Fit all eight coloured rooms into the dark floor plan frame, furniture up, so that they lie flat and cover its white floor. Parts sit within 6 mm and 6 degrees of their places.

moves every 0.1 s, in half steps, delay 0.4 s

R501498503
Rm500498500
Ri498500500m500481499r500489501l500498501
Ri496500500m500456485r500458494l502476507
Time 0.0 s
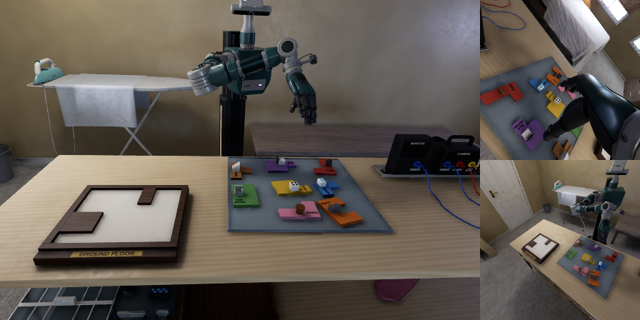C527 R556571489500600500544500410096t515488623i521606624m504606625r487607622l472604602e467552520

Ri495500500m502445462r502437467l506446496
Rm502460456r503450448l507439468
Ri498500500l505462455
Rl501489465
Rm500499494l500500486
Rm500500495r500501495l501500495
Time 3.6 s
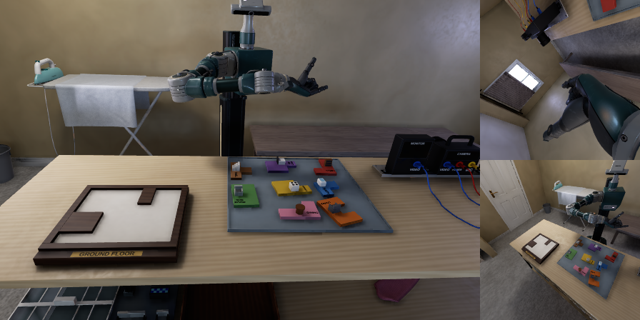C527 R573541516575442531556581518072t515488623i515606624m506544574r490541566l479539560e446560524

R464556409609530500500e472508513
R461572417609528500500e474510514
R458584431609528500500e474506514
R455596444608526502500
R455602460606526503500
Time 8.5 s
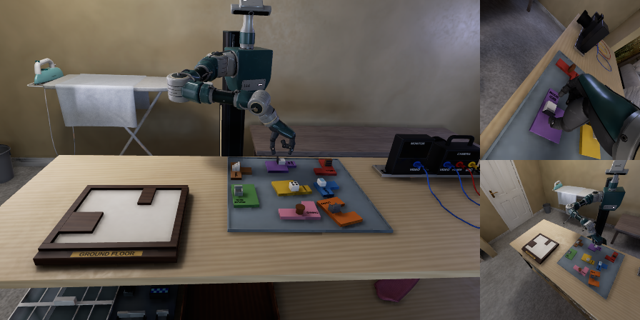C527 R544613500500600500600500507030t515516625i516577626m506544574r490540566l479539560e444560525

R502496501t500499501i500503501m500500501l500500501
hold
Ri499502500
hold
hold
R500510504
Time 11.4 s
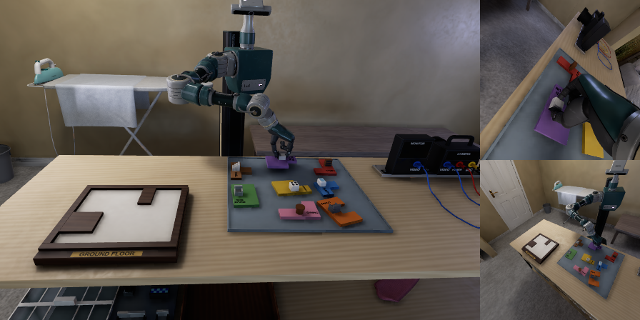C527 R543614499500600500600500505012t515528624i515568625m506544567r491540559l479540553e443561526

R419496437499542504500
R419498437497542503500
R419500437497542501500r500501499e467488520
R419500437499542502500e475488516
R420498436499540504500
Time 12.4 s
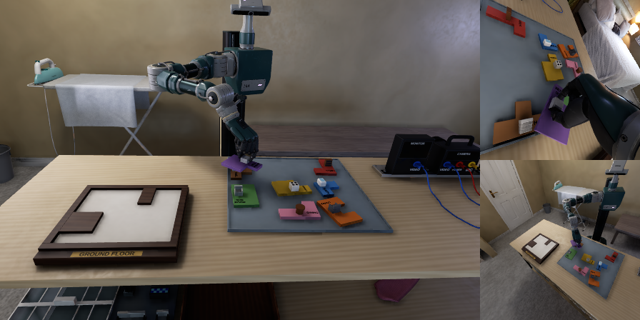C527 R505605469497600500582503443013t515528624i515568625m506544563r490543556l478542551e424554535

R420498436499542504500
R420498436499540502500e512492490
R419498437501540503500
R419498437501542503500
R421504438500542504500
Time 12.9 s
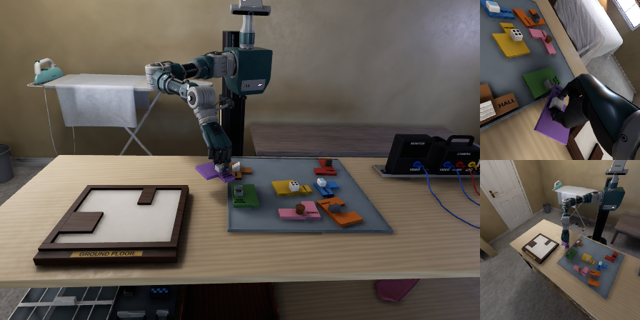C527 R484605453495600502556505418013t515528624i515568625m506544563r490543556l478542551e422554536

R426508442499538504500
R439512451499532502500
R455516466499524502500
R473520481499514502500
R488516493499506502500
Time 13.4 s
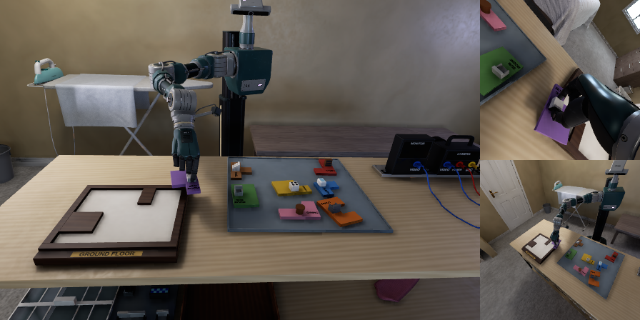C527 R464606436494600505524507403013t515528624i515568625m506544563r490543556l478542551e427553533

hold
hold
R500498504
hold
R500498504499500502500
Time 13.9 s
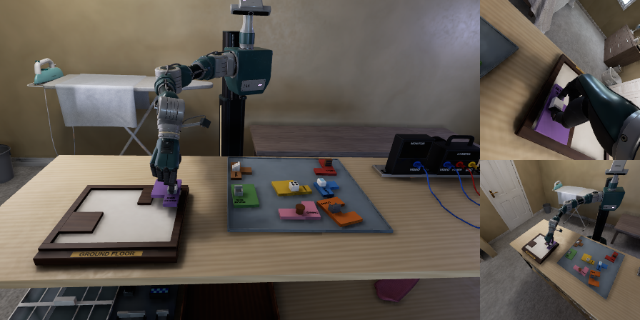C527 R453610428494600507506507400013t515528624i515568625m506544563r490543556l478542551e433555529

R501502503496500505500
R500508504495498509500
R499514504
R500514504
R504510501
R508504501
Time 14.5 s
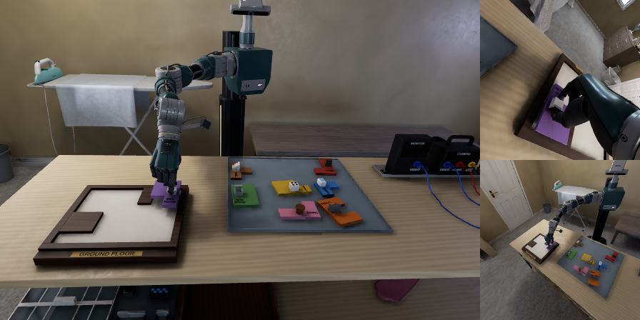C527 R453611427493600506506506400013t515528624i515568625m506544563r490543556l478542551e433555529

R506504502495500496500
R502508507492500493500
R496508511493500491500
R498506512495500492500
R499504508
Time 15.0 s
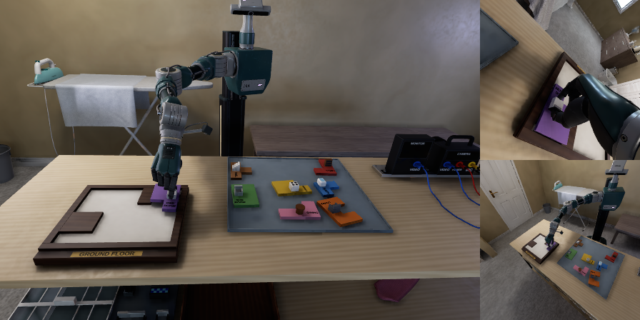C527 R453614427490599504506505400013t515528624i515568625m506544563r490543556l478542551e433556529

R502502505497500497500
hold
R500500504
hold
R500500504
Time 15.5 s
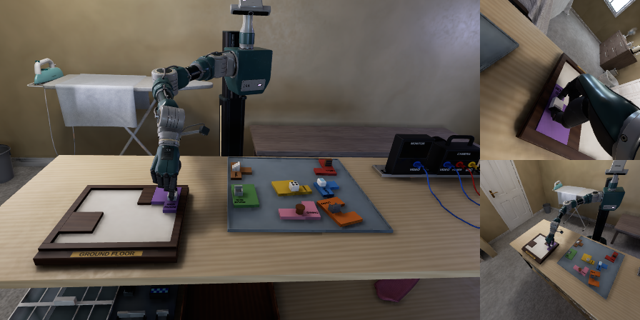C527 R453616428496600499506499400013t515528624i515568625m506544563r490543556l478542551e429558532

hold
Rt501508498i501491498
R500498504t500499500i500499500
Ri500501500
Rt500498500i500501500
R500496504t500498500i500502500
Rt500497500i500502500
R501486503t500493500i500506500m500499504r500500503l500498503
R501474503i500505500m500500506r500499503l500499503e504486495
R508458507i500502500m500500506r500498507l501498506
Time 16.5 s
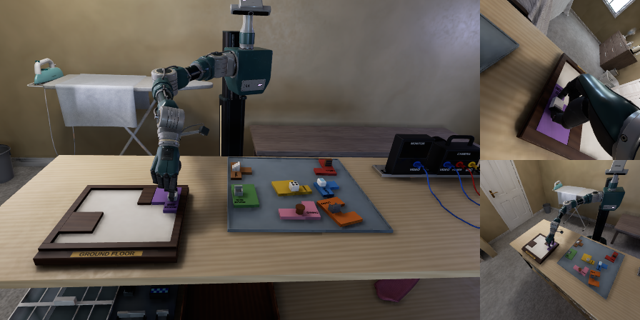C527 R453616428497600499506499400016t515526624i515570625m506544563r490543556l478542551e428558532

R521448519499502502500m500500506r500499504l500500504
R544452538500504500500t500506500i500495500m500499506r500499506l501499505
R569466560500504500500t500505500i500495500
R587484575501506498500t500505500i500495500m500500502
R594492580501506498500t500503500i500495500
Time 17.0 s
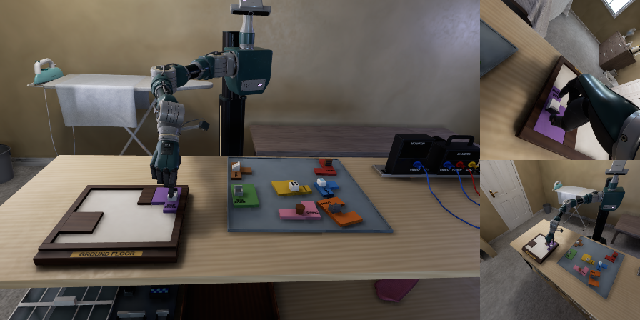C527 R454611429497600499506499400025t515519624i515575625m506544569r490541561l478540555e428555533

R594496580501506498500t500504499i500495499
R594498580503506499500t500501500i500498500e503494497
R593500582503506499500t500503499i500496499e512494492
R594498580500506500500t500508498i501490498m500500498r500500498l500500498e518496487
R594500580500506500500t500501500i500498500m500501500r500500501l500500501e526500482
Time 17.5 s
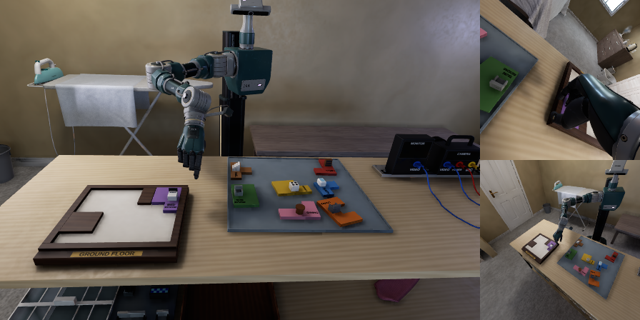C527 R472605444497600498501498400015t515526624i515569626m506543574r490540566l479539559e422553536

R594498580501508498500t501505499i501495499m500500499r500500499l500500499e534502478
R594498580503508499500t500495501i499505501m500500501r500500501l500500501e542498473
R594500580503506499500t500496501m500500501r500500501
R594498580503506499500i499505501
R593500582501506498500
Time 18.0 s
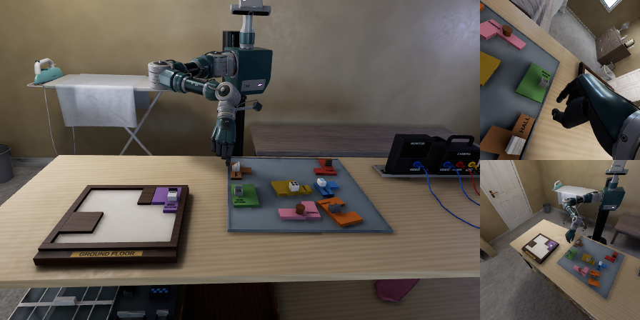C527 R495605463498600498496498400007t515531623i516562624m506544573r490540565l479539559e425552534

R594498580501506498500
R594500580500506500500
R592500579502506501500e585498472
R594500580503506499500e595496476
R594498580501506498500e595498480
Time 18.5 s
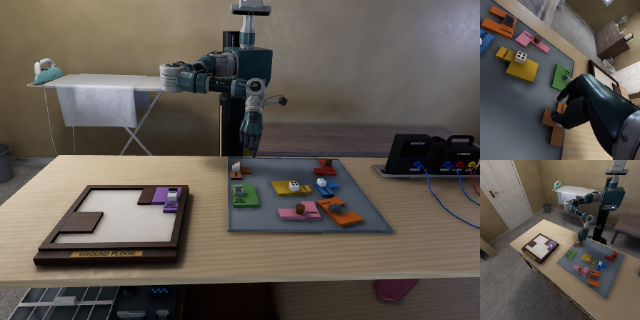C527 R518605483499600499490499401013t515527624i515566625m506544574r490540566l478539559e438552527

R594500580501506498500
R587498575500506500500
R575498567502506501500e592504498
R561500555502504501500e575482500
R545500540501504498500
